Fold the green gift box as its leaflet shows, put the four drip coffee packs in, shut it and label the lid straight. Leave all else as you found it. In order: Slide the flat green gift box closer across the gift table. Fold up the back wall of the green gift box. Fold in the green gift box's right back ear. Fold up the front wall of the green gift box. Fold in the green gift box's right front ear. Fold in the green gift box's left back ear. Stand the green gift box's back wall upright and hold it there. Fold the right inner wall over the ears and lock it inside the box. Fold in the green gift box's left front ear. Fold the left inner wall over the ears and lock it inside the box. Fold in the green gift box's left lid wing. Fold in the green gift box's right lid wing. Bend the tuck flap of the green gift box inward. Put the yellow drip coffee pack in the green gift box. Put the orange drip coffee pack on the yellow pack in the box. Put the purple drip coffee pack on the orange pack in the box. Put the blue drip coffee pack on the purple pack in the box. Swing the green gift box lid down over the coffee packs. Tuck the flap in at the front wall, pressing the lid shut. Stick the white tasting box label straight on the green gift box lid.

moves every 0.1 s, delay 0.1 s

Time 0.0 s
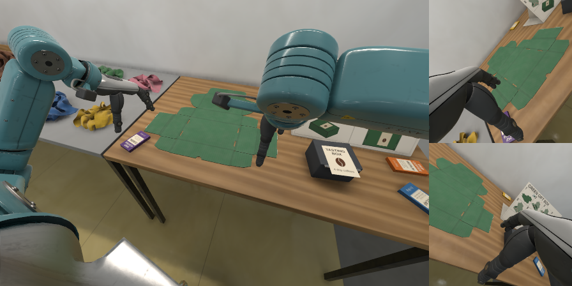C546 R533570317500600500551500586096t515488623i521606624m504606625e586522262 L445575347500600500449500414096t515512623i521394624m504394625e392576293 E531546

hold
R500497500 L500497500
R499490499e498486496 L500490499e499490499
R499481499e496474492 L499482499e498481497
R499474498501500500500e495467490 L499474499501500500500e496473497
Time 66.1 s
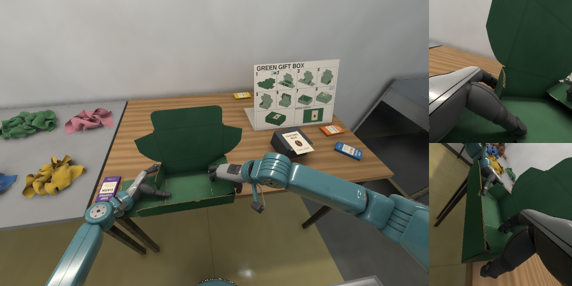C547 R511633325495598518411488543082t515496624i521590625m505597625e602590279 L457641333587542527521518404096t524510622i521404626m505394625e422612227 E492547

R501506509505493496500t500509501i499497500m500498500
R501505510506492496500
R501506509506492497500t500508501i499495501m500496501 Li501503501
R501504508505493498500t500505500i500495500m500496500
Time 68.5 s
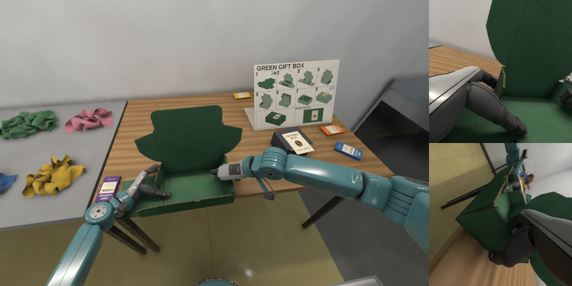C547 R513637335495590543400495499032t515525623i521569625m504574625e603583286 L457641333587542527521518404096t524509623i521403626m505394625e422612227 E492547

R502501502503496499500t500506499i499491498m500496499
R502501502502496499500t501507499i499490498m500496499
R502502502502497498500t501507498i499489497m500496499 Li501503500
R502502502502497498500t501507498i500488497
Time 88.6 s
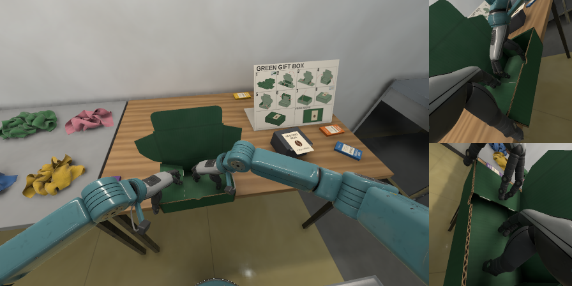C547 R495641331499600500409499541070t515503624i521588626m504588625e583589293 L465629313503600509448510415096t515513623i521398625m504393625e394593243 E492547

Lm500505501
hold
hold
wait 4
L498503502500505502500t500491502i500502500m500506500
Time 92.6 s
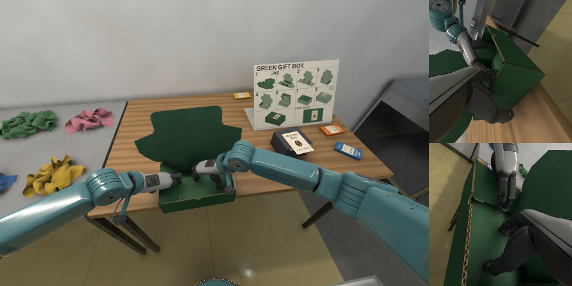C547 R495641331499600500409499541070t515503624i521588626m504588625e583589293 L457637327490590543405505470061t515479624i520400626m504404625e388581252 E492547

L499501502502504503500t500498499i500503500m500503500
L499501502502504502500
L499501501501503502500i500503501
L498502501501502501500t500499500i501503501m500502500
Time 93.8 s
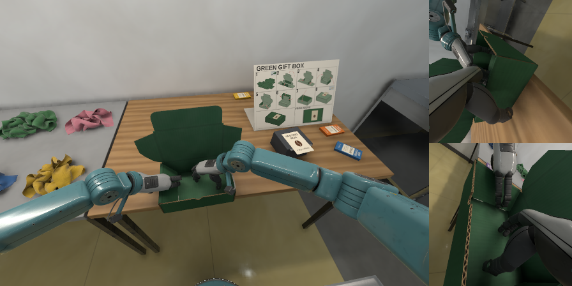C547 R495641331499600500409499541070t515503624i521588626m504588625e583589293 L456638327490587549402500480055t516476623i521403626m504408625e387580253 E492547

Lt500499500i500503500m500502500
Lt500499500i500503501
Lt500499500i500503501m500502500
Lt500499500i500504501
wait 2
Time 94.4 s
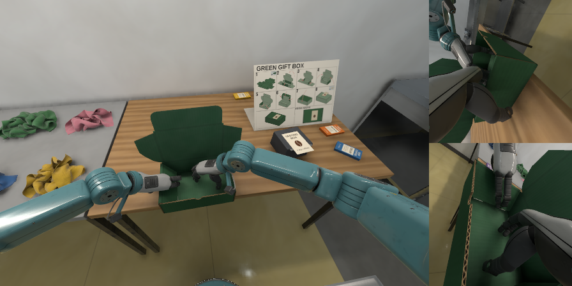C547 R495641331499600500409499541070t515503624i521588626m504588625e583589293 L456638327490587549402500480052t516475623i521405626m504409625e387580253 E492547

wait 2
Li500503500
hold
Lt500499500
Lm500502500
hold
Lt500499500i500503500
hold
Lt500499500i500503500m500502500
Lt500499500
Lt500499500i500503501m500502500
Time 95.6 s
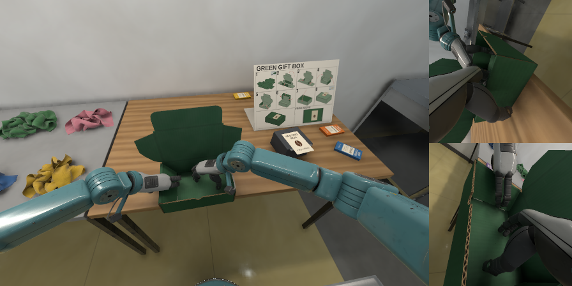C547 R495641331499600500409499541070t515503624i521588626m504588625e583589293 L456638327490587549402500480049t516473623i521406626m504411626e387580253 E492547

Lt500499500
Lm500502500
Li500503500
hold
hold
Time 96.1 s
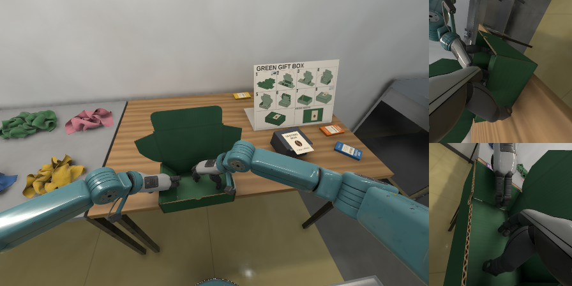C547 R495641331499600500409499541070t515503624i521588626m504588625e583589293 L456638327490587549402500480047t516472623i521407626m504412626e387580253 E492547

Lt500499500i500503500m500502499
hold
hold
Lt500499500i500503500m500502500
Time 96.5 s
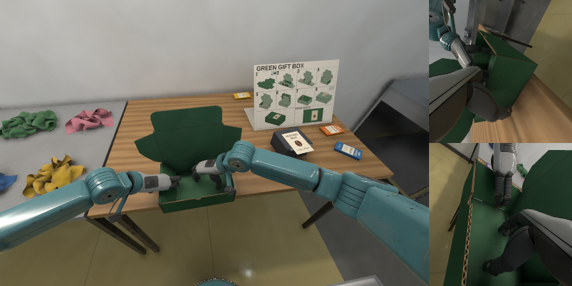C547 R495641331499600500409499541070t515503624i521588626m504588625e583589293 L456638327490587549402500480046t516471623i521408626m504413625e387580253 E492547

hold
Lt500499500
Lt500499500i500503500m500502500
hold
Lt500499500m500502500
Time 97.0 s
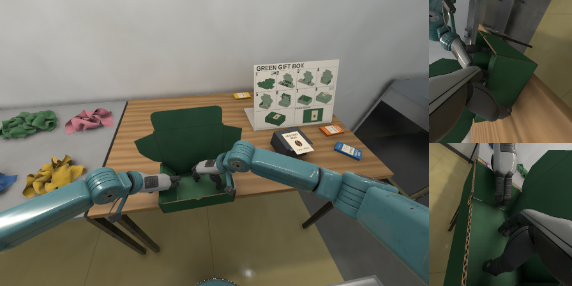C547 R495641331499600500409499541070t515503624i521588626m504588625e583589293 L456638327490587549402500480043t516470623i521409626m504414625e387580253 E492547

Li500503500m500502500
Lt500499500m500502500
Li500503500m500502500
Lt500499500m500502500
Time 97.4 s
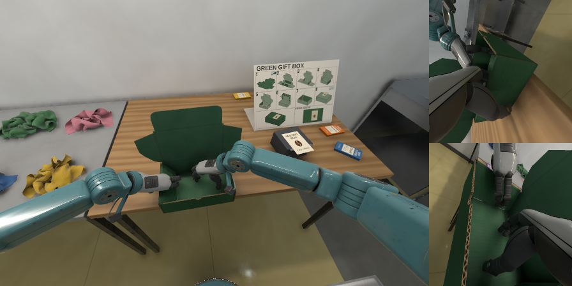C547 R495641331499600500409499541070t515503624i521588626m504588625e583589293 L456638327490587549402500480041t516469623i521411625m504415625e387580253 E492547

Lt500499500i500503500m500502500
Lt500499500m500502500
Lt500499500m500503500
Li500503501
Lt500499500
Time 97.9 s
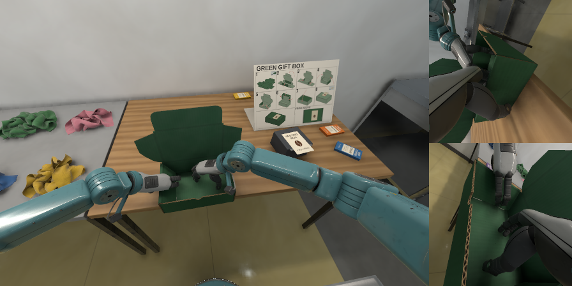C547 R495641331499600500409499541070t515503624i521588626m504588625e583589293 L456638327490587549402500480039t516468623i521411625m504416625e387580253 E492547

Li500503500
hold
hold
Lt500499500i500503500m500502500
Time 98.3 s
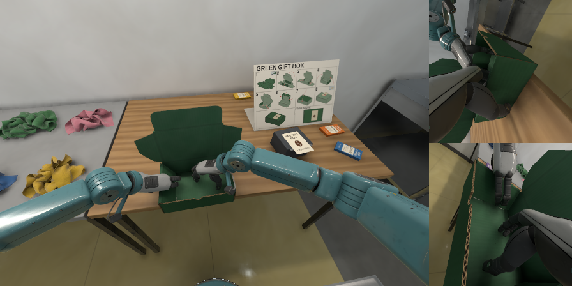C547 R495641331499600500409499541070t515503624i521588626m504588625e583589293 L456638327490587549402500480038t516467623i521413626m504416625e387580253 E492547

hold
Lm500503500
Lt499499500
Li500503500
hold
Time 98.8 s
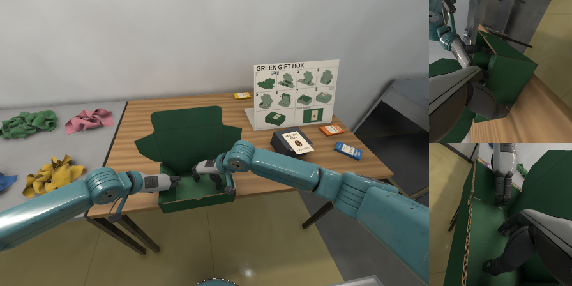C547 R495641331499600500409499541070t515503624i521588626m504588625e583589293 L456638327490587549402500480036t516466623i521413626m504417626e387580253 E492547

hold
Lt500499500
hold
Li500503500m500502499
Lt500498499i500504500m500503499
Lt500497499
Lt500496499i500505500m500503500
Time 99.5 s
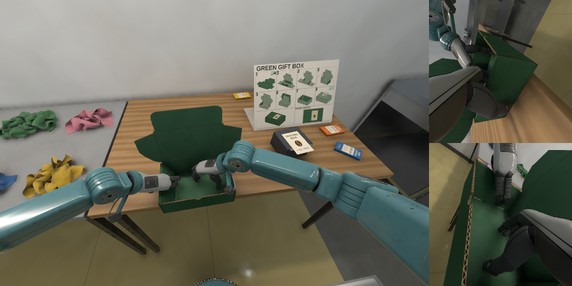C547 R495641331499600500409499541070t515503624i521588626m504588625e583589293 L456638327490587549402500480033t515465623i521415626m504419625e387580253 E492547

Lt501495499m500503500
Lt501494498i500505500m500504500
Lt501493498i500506500
Lt501492497i500506499m500504499
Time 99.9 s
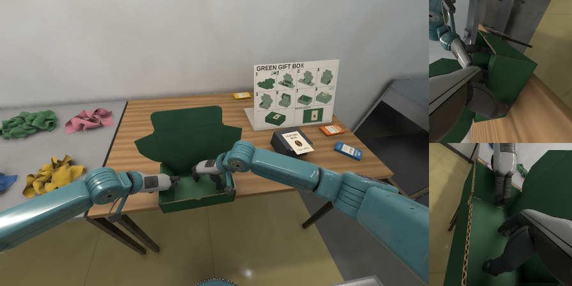C547 R495641331499600500409499541070t515503624i521588626m504588625e583589293 L456638327490587549402500480029t516463623i521417626m504421625e387579253 E492547

Lt501491497i500506499m500504499
Lt501489496i500506499m500505499
Lt501489497i500506500
Lt501487496m500504500
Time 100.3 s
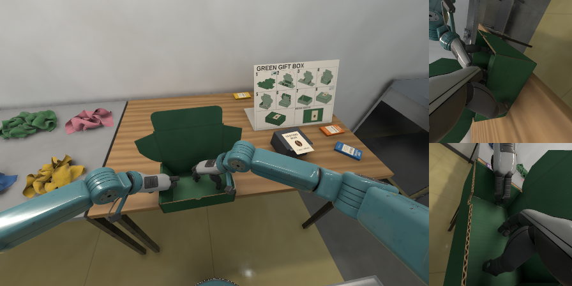C547 R495641331499600500409499541070t515503624i521588626m504588625e583589293 L456638327490587549402499480024t516461622i521422625m504424624e387579253 E492547

Lt501486495i500507499m500504499
Lt501484494i500508499m500506499
Lt502483494i500509499
Lt502482493i500509499m500506499
Lt502481492i500510498m500507498
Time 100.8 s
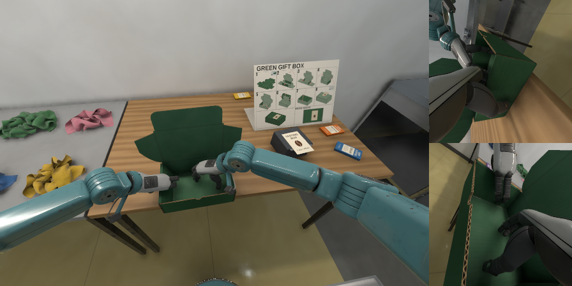C547 R495641331499600500409499541070t515503624i521588626m504588625e583589293 L456638327490587549402500480022t516461623i521423625m504425625e387579253 E492547

Lt502480491i500511498
Lt502479491i500511498
Li500511498m501507498
Lt502478490i500512498
Lt502477489m500508498
Lt503476489i500514498
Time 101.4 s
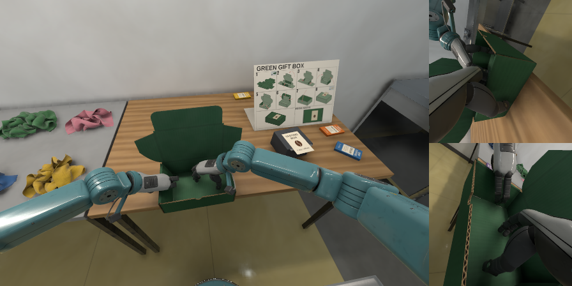C547 R495641331499600500409499541070t515503624i521588626m504588625e583589293 L456638327490587549402500480020t516460623i521424625m504426625e387579253 E492547

Lt503475488i499514497
hold
Lt503473487i500515497m501509498
hold
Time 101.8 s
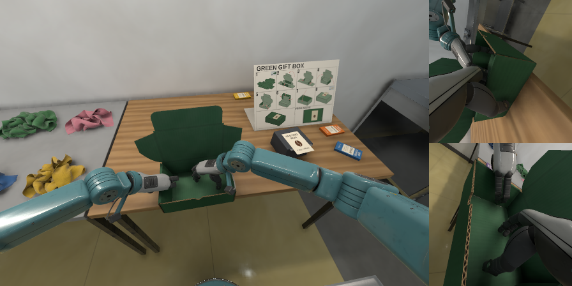C547 R495641331499600500409499541070t515503624i521588626m504588625e583589293 L456638327490587549402500480019t516460623i520425625m504427624e387579253 E492547

L503500500502500500500
L503502500506500501500
L503503500510501501500
L503505500512501502500t503473486
